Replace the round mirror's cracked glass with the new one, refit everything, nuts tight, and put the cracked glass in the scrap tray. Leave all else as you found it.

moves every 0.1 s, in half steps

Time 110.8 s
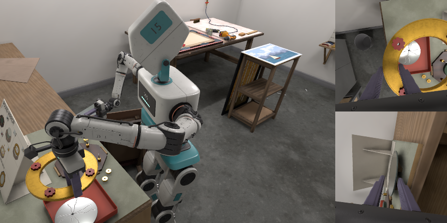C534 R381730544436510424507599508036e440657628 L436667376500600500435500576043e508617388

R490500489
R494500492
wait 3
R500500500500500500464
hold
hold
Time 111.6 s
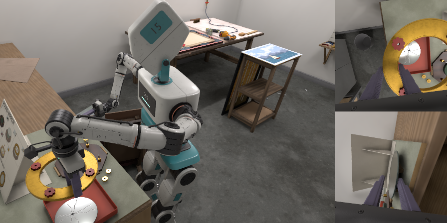C534 R379730542436510424507599508036e440658628 L436667376500600500435500576043e508617388

hold
hold
hold
hold
hold
R500498500
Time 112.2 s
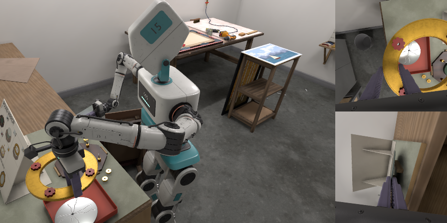C534 R379730543435510424507599508003e440658628 L436667376500600500435500576043e508617388

R500494500
R500486500
R500474500
R500460500
R501448498
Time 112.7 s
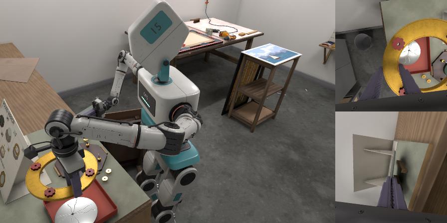C534 R380725542436511424507599509003e442654630 L436667376500600500435500576043e508617388

R507444489497498503500
R518448472497496503500
R532458448498492501500
R544470427498488501500
R549480416498488501500
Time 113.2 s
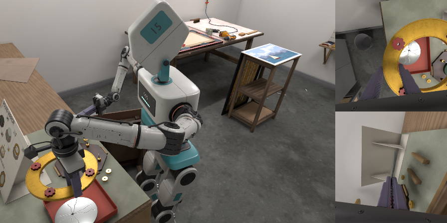C534 R386713532440511421506599508003e446650632 L436667376500600500435500576043e508617388

R551490414498488501500
R553496415498486501500
R551498414498486501500
R551500416498486501500
R553502417500486500500e456542464
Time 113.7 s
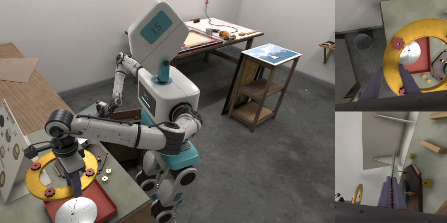C534 R400712508450510414505600508003e437660626 L436667376500600500435500576043e508617388

R550502420500488500500
R544500427498490501500
R536508443498490501500
R524518465
R513524483
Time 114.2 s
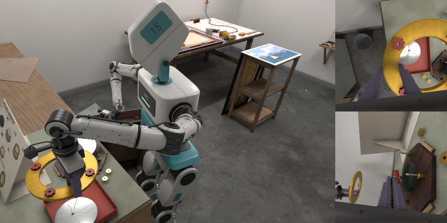C534 R410714491457510410504600509003e427671616 L436667376500600500435500576043e508617388

R503530495498498499500
R500532500
R500530500
R502524501
R502518501
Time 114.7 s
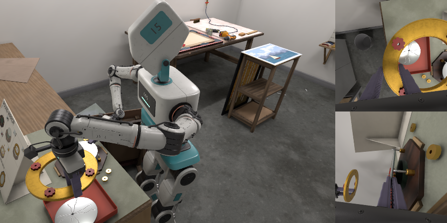C534 R411723490458510410504600509003e426675613 L436667376500600500435500576043e508617388

R500510500
R500502500
hold
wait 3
R500500500
R500502500498502501500
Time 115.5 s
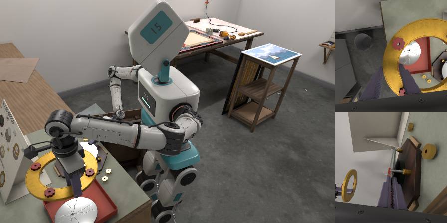C534 R411724490458510410504600509003e426676612 L436667376500600500435500576043e508617388

R500504500
R500506500
R500508500
R502508501
R500506500500500500530
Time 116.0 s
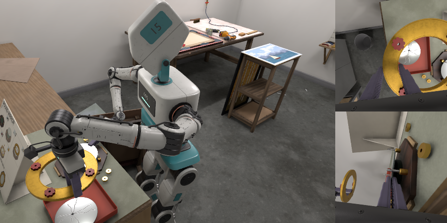C534 R411726490457509410504600508003e426678611 L436667376500600500435500576043e508617388

hold
hold
hold
hold
R502500501
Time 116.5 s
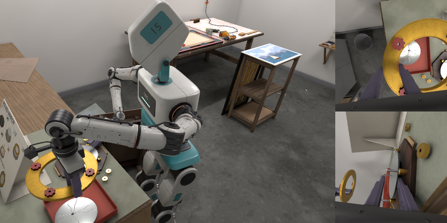C534 R411727490457510410504600509034e426678611 L436667376500600500435500576043e508617388

hold
R503500505
R505500512
R511500521
R513500528
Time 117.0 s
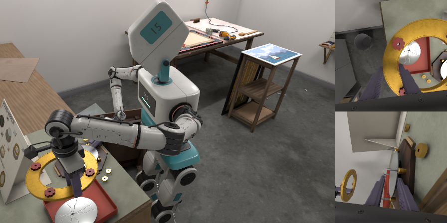C534 R412727492457509410504600508033e427677613 L436667376500600500435500576043e508617388

R515500531
R515500529
R513500522
R507500514
R502500507
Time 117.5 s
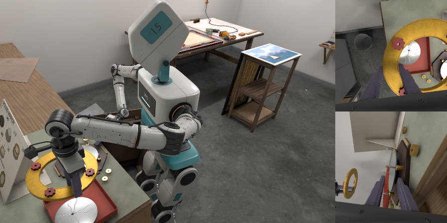C534 R416727499457509410504600508033e430674617 L436667376500600500435500576043e508617388

hold
hold
R499498502 L499500504
R501494502 L498502506
R503488503 L499506512
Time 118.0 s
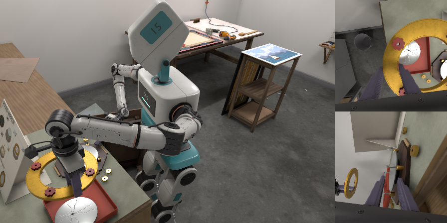C534 R416726500457509410504600508033e431673618 L436667377500600500435500576043e508617388

R503482505 L498508516
R500480506 L496512522
R498478508501500502500 L493514525
R490478508503502505500 L492516529
R477482508506504508500 L493518533
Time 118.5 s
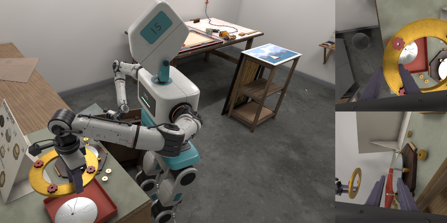C534 R415720502456510411502599510033e433669621 L434671384500600500435500576042e508618387

R458486510509506513500 L493518533
R442488508510506517500 L493518533
R433490505513506520500e492484498 L493520533e493496502
R427488502513508520500 L493520533
R427486495514508518500 L493518533
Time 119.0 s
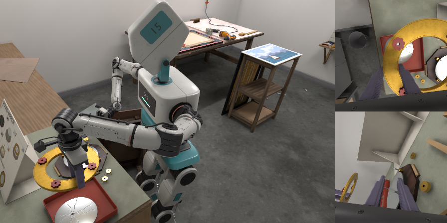C534 R397717503449512415486597522033e432665621 L432677393500600500435500576042e507618387

R428486489513506514503 L493518533
R432486482512502511500 L493518533
R434486476512500511500 L493518533
R435486471511498507500 L493520533
R439488465511496505500 L493520533
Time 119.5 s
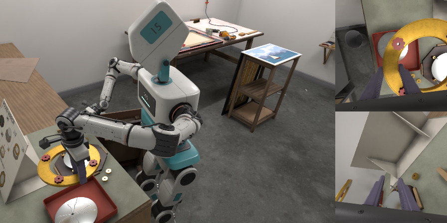C534 R380713497447516416477592531036e427665617 L431682401500600500435500576042e505619388

R444492461512492503500 L491518533
R450496456513488499500e465492466 L493518533
R456496455513486497500 L494518531
R462498457515484498500 L494518531
R470500463518480501500 L493518533
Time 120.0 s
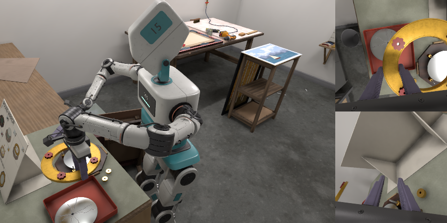C534 R366712484459527413472587540036e418663608 L429688411500600500435500576043e501620389

R479500470520478501500 L493520535e483496510
R486500476522478504500 L493518533
R490498483525476509503 L493518533
R496498493526474511500 L493520533
R498498499528474511500 L493518533
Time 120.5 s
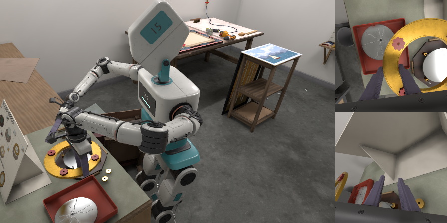C534 R363712479477545414455574550036e413659601 L427694420500600500435500576043e496620391

R498498506527474513500 L493518533
R499498510529474516500 L494520531
R501500513528474518500 L493520533
R500500516528474518500 L493518533
R501502519528474518500 L493518533
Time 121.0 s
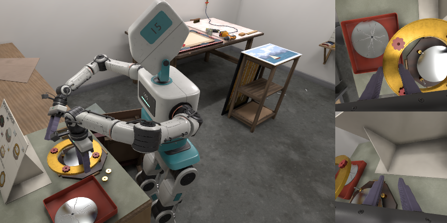C534 R363711483489565425432550553039e410652596 L425700429500600500435500576043e491622394

R501500521526474517500 L491518533
R501498521526472517500 L493518533e479500515
R501496519526472517500 L493518533e479498517
R504498518527472515500 L493518533
R504496518527470515500 L494520531
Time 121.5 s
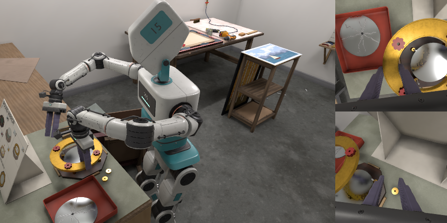C534 R364711488496581441413525541039e407647591 L423705439500600500435500576043e485622398

R504494518525470515500 L493520533
R504494516526470513500 L493518533
R504494516526468513500 L493518533
R506492516524468512500 L493518533
R506492516524468510500 L491518533
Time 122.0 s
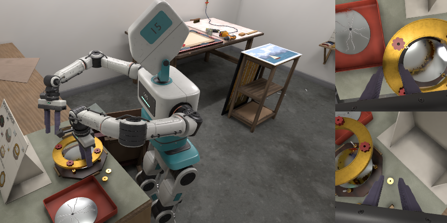C534 R365709492499591459402508519039e405642584 L421710447500600500435500576043e479625403

R506492518527468509500 L491518533
R506490518525468509500 L494520530
R507488520525468509500 L495522526
R505488522527468507500 L496520522
R505488522528468505503 L497518518e486506515
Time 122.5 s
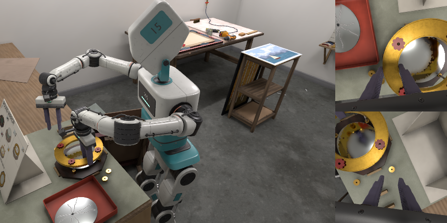C534 R366706498500598482401498488039e404636575 L420716455500600500435500576043e474628407

R505488520524472504500 L497516512e491500512
R503490519520476503500 L498512508e495504505
R500492515516484502500 L499508502
R500494508510490501500 L500506500
hold
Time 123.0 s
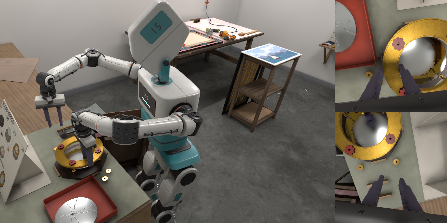C534 R367704502500600499405500468042e403633568 L419720456500600500435500576043e473629409

R501500502502498501500
hold
hold
hold
hold
L499500502500500500500
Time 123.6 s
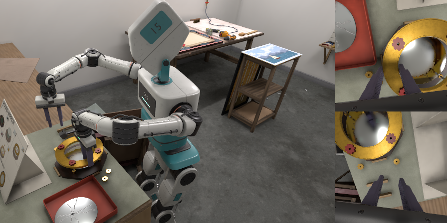C534 R367704502500600500405500468042e403633568 L419720456500600500435500576043e473629409

L499502502
L500506500
L498508499
L498510499
L499512502
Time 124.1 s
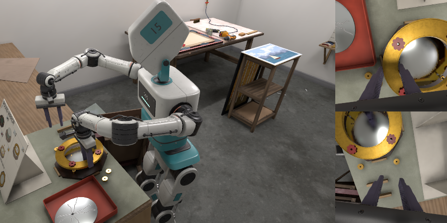C534 R367704502500600500405500468042e403633568 L419722456500600499435501576043e472630409

L499512502
L499512502
L500514500
L500516500
L500518500
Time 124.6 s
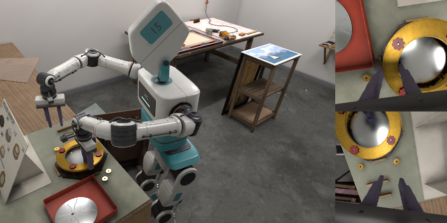C534 R367704502500600500405500468042e403633568 L419726456500600500435500576043e471632409

L500518500
L500514500
L500508500
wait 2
L500500500
hold
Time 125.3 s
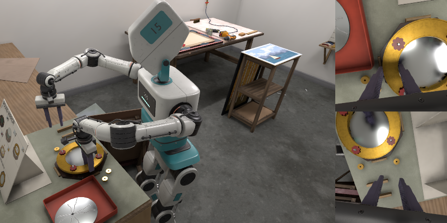C534 R367704502500600500405500468042e403633568 L419729456500600500435500576043e471634409

L500500500500500500513
hold
hold
R499502496500494500500 L500494500
R500506492500486500500 L500486500
R498516485500470500500 L500472500
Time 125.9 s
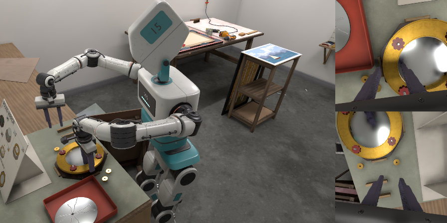C534 R367704501500600500407500463042e403633567 L419728456500600500435500576056e471634409

R497526479500454500500e497510481 L502462501e505474503
R496536474500444500500e496514474 L512462501500494500500
R497540472500440500500 L525468500500486500493
R497540472500438500500 L547478502501474498500
R496538474499438502500 L567490503501462498488
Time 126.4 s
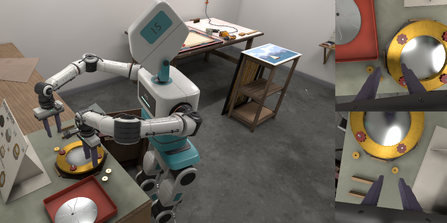C534 R366713495500600500433500425042e402638560 L423719457500600500429500570056e475626407

R497538479499438502500 L576500503500454500500
R498536485500438500500 L574506503500452500486
R498536491500440500500 L555520502501454498500e514486493
R499534496498444499500 L532530502501458498500
R498524501499458502500 L516530502501468498500
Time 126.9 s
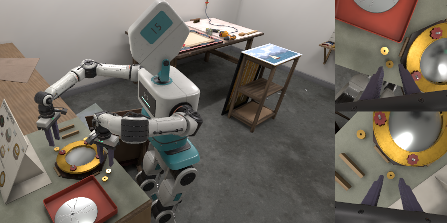C534 R366724491501600500491500400042e401645556 L441723457500600500405500531042e481622403

R499514502499474502500 L506524502500478500500
R502506501500488500500 L502512501
R500502500 L500504500
hold
hold
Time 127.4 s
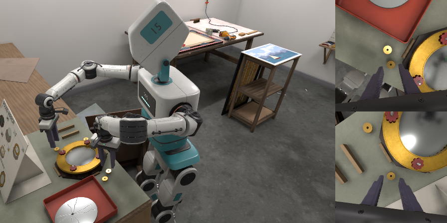C534 R366726491500600500503500400042e401646556 L442726458500600500402500522042e480623403

R500508500 L500508500
R502518501 L500518500
R502532501 L501530498
R501540502 L501538498
R500538500 L500538500
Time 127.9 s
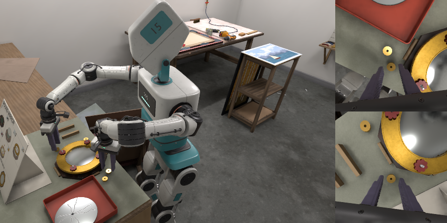C534 R366732491500600500503500400042e401649556 L442732457500600500402500522042e478627404

R500530500 L500532500
R500520500 L500520500
R500512500500500500460 L500512500500498500460
R500506500500500500460 L500506500500500500460
R500502500500500500460 L500502500500500500460
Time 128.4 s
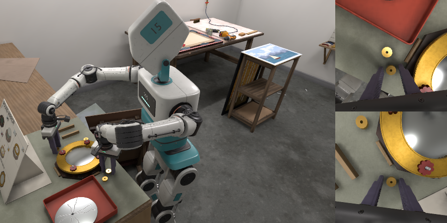C534 R366737491500600500503500400042e401652555 L442737457500600500402500521042e476630404

hold
hold
R500500500500500500474 L500500500500500500474
R500498500 L500498500
R500494500 L500494500
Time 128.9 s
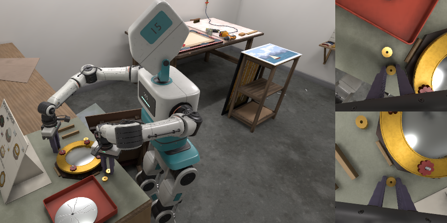C534 R366737491500600500503500400025e401652555 L442737457500600500402501521025e476630404

R500484500500498500500 L500486500
R500468500500488500500 L500468500500494500500e508476502
R502454499500476500500 L498452501500488500500
R508444494500462500500 L492442506500480500500
R514440485500450500500 L486440515500474500500
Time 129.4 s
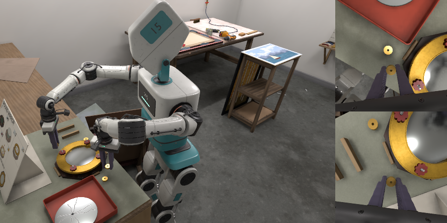C534 R367728491500600499521499402025e401647556 L441727458500600500401500512025e479624404

R526448474500444500500e502472486 L474450526501470498500
R534462464502442501500e504474476 L466462536501470498500
R537478462502442501500 L463478540500470500500
R535490462500442500500 L463492538499470502500
R532500465498444499500 L466502535499470502500
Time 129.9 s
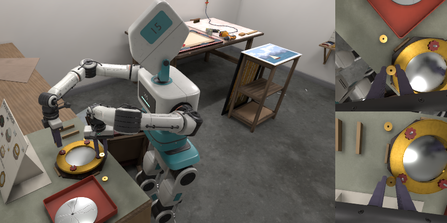C534 R375718481500600500569500428025e402642551 L432719467501600500401501483025e473620413

R530504471500450500500 L470504529499472502500
R523504477500462500500 L478504521500480500500e485498527
R514502485500474500500 L486502515502488501500
R506500493
L498502501
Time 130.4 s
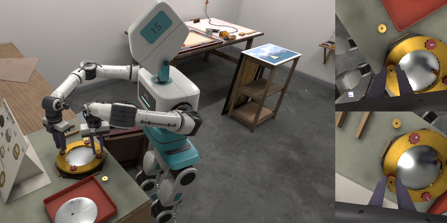C534 R381719476500600500588500453025e403643548 L427719472501600500406501467025e470621419

R500500500500500500500
hold
hold
L502500501498498499500
R500502500
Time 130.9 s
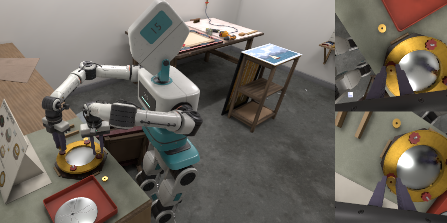C534 R381719476500600500588500453025e403643548 L427720473501600500406500467025e469621419

R500504500500498500500 L500502500499498502500
R500506500 L500504500499496502500
R500508500 L500508500
R500510500 L500510500
R500512500 L500512500
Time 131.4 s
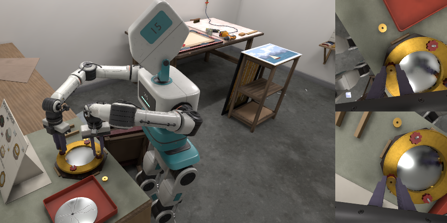C534 R381722476500600500589500454025e403644548 L427722472500600499406500465025e469621420

R500512500 L500512500
R500510500 L500508500
R500506500500508500500 L500506500500508500500
R500504500500546500500 L500504500500548500500
R500502500500588500500 L500502500500588500500
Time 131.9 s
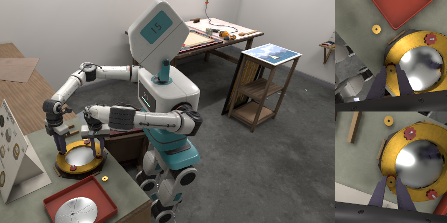C534 R381723476500600500575500434025e403645547 L427723473500600499401500489025e468623419

R500502500500608500500 L500502500501606498500e499520489
R499502502500610500500 L500502500501612498500
R499502502500610500500e501488496 L500502500500612500500
R499502502500610500500 L500502500501610498500
R499502502498612499500 L500502500499610498500e497516495
